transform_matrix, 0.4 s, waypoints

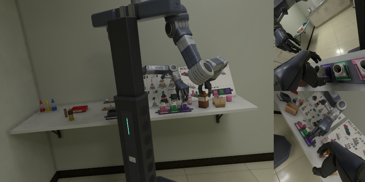R 304 -275 141, 0 0 -100, 49 87 0, 49, tips 15 15 124, 24 79 126, 7 79 125, -10 40 66, -22 39 59. L 331 -96 84, -5 -6 -100, 54 84 -8, 59, tips 15 -10 124, 24 -84 125, 6 -84 125, -10 -40 64, -22 -40 57. Base. Camera -987 -716 532, 77 59 -24, 58 -80 -12
right matrix: -0.871 0.491 0.001 0.304 0.491 0.871 0.003 -0.275 0.001 0.003 -1.000 0.141; gripper: 0.049; thumb: 0.015 0.015 0.124; index: 0.024 0.079 0.126; middle: 0.007 0.079 0.125; ring: -0.010 0.040 0.066; little: -0.022 0.039 0.059
left matrix: -0.838 0.543 -0.047 0.331 0.545 0.836 -0.064 -0.096 0.004 -0.079 -0.997 0.084; gripper: 0.059; thumb: 0.015 -0.010 0.124; index: 0.024 -0.084 0.125; middle: 0.006 -0.084 0.125; ring: -0.010 -0.040 0.064; little: -0.022 -0.040 0.057
base: 0.000 0.000 0.000

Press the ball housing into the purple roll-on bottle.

right matrix: -0.871 0.491 0.001 0.304 0.491 0.871 0.002 -0.275 0.000 0.002 -1.000 0.141; index: 0.024 0.078 0.126; ring: -0.010 0.040 0.065; little: -0.021 0.039 0.059
left matrix: -0.838 0.538 -0.085 0.324 0.545 0.829 -0.128 -0.088 0.002 -0.154 -0.988 0.060; gripper: 0.060; ring: -0.010 -0.040 0.066; little: -0.022 -0.040 0.059
